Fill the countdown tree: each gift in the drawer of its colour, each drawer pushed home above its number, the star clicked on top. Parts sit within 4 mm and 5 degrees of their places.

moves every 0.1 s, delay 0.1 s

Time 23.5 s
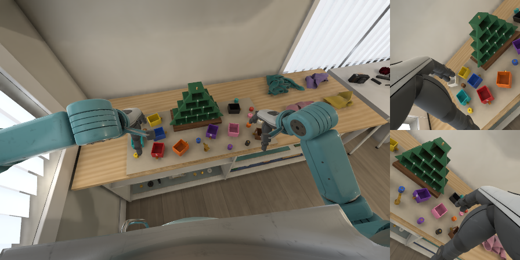C554 R555614328500600500488500599096t515488623i521606624m504606625e591603252 L456600317500600500511500401096t515512623i521394624m504394625e389566274

hold
R499500501500499500500
R494499502500496500500
R486497505501491500500e503496510
R477495508502485500500e507493517
R470493510502479499500e509489524
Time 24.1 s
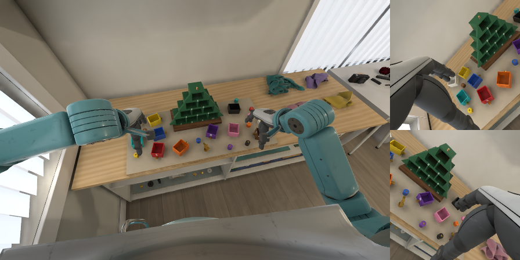C554 R551613329500600501479499598096t515488623i521606624m504606625e591603254 L456600317500600500511500401096t515512623i521394624m504394625e389566274

R465493509502474499500e509486528
R464493508502471498500e511481531
R465495505502469497500e514476533
R469497503501468497500e516471534
R476499501500470497500e517467532
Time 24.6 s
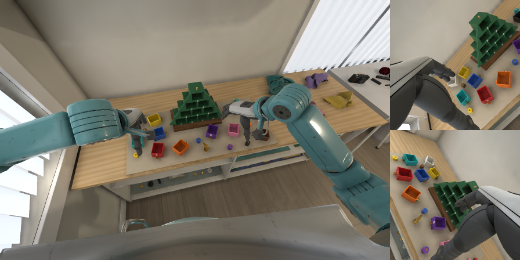C554 R532610334504600505429499571096t515488623i521606624m504606625e598591273 L456601317500600500512500401096t515512623i521394624m504394625e389566274

R485500501498473497500e518463529
R495501501497476498500e519459525
R505501504496480498500e519458520
R514500507496486499500e519458514
R521498510496491500500e519459508
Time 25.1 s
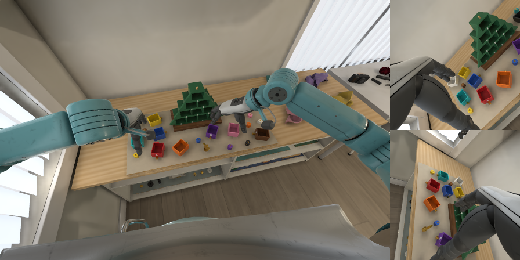C554 R530610335507600503408505539096t515488623i521606624m504606625e606574284 L456600317500600500512500401096t515512623i521394624m504394625e389566274

R525496512497495502500e518462503
R527494514498499503500e516465500
R527493515499502503500e514471497
R525492515499504503500e511477496
R522493513500504503500e509482495
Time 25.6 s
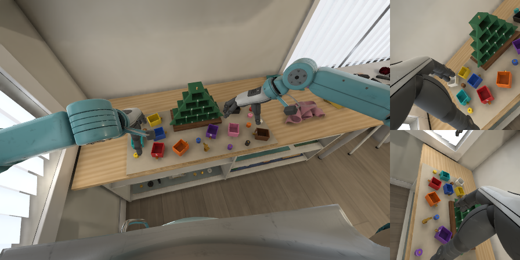C554 R544607342503600499407503536096t515488623i521606624m504606625e616552285 L456600317500600500512500401096t515512623i521394624m504394625e389566274

R518494510501503502500e507486495
R513496506501503501500e505491496
R506498503500502501500e503496497
R502499501
hold
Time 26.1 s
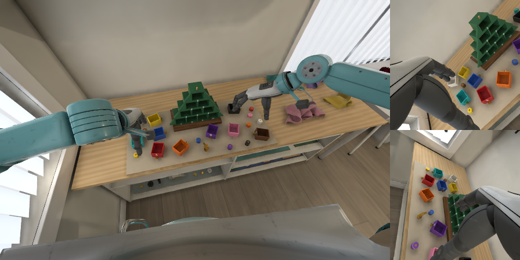C554 R550605346500600500409500540096t515488623i521606624m504606625e618548284 L456600317500600500511500401096t515512623i521394624m504394625e389566274

hold
hold
R489505506500502500500
R478509512500505500500
R469513517500508500500
R465514520501510500500
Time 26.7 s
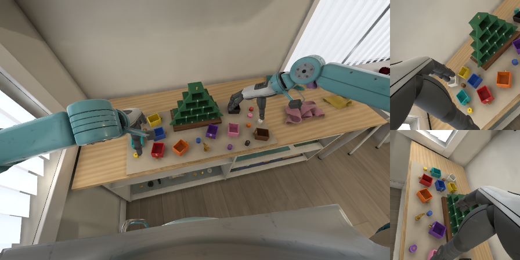C554 R544607349500600500411500545096t515488623i521606624m504606625e613551289 L456601317500600500512500401096t515512623i521394624m504394625e388566274

R467513518501509500500
R474510514500507500500
R486505508
hold
R500500500501500500500
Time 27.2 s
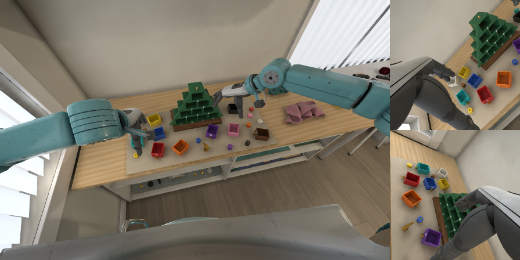C554 R531613356500600499417500555096t515488623i521606624m504606625e604554296 L456601317500600500512500401096t515512623i521394624m504394625e389566274

hold
hold
hold
B504496498
B512488496
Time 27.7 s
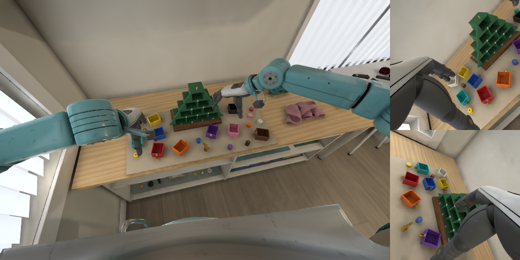C554 R531613356500600500417500555096t515488623i521606624m504606625e604554296 L456601317500600500512500401096t515512623i521394624m504394625e389566274

B521479493
B528471490
B534464487
B538459486
B542456485
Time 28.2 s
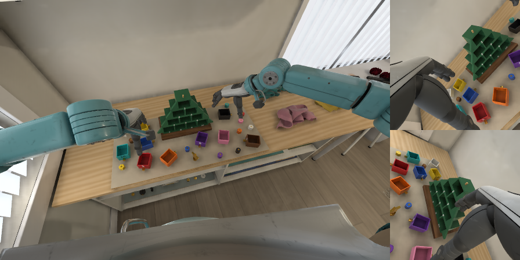C554 R531612356500600500417500555096t515488623i521606624m504606625e602554295 L456601317500600500511500401096t515512623i521394624m504394625e386566271

B543455484
B543455484
B541457485
B538460486
B533465488
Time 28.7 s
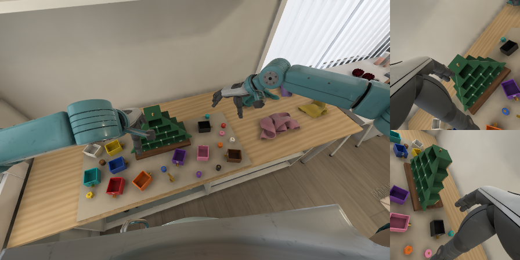C554 R531613356500600500417500555096t515488623i521606624m504606625e604554296 L456601317500600500512500401096t515512623i521394624m504394625e388566274

B527472490
B520479492
B512487495
hold
hold
